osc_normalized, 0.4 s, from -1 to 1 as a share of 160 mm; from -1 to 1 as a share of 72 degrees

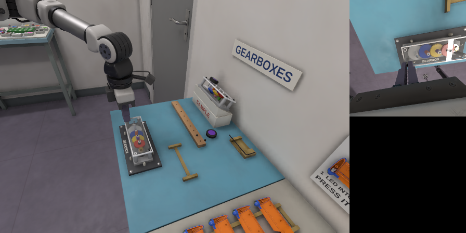R 578 -175 66, 0 0 -100, -61 -79 0, 5. Base. Camera 241 -512 444, 70 33 -63, 47 -88 5

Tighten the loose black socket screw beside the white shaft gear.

[0.001, 0.002, -0.001, -0.005, 0.001, -0.666, 1.00, 0.000, 0.000, 0.000]
